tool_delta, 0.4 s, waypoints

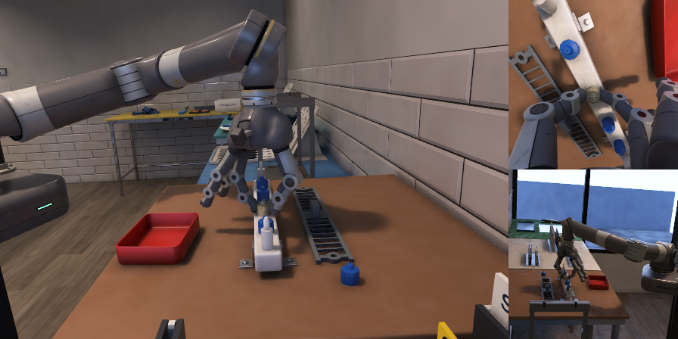R 6 229 638, 0 100 0, -90 0 44, 19, tips 0 -22 175, 30 107 171, 0 20 178, -30 107 170. Camera 296, -1 25 97, 100 5 0

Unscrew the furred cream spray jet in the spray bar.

R500500498500500467485t500529486i500500500m500454473r500499500
